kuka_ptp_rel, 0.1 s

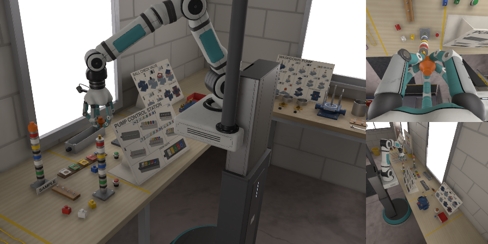R joints -50 20 103 0 57 -164, 389 399 1121, -1 -1 -100, -82 -57 1, 28, tips 0 -21 146, 21 -7 145, 13 18 146, -14 18 146, -19 -6 146. Torso joints 778. Base. Camera -506 1332 1744, 44 -79 -43, -86 -51 4

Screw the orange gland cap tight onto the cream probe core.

PTP_REL {A1 -0.06, A2 0.07, A3 -0.08, A4 0.01, A5 0.00, A6 0.05}
GRIP(13.6)
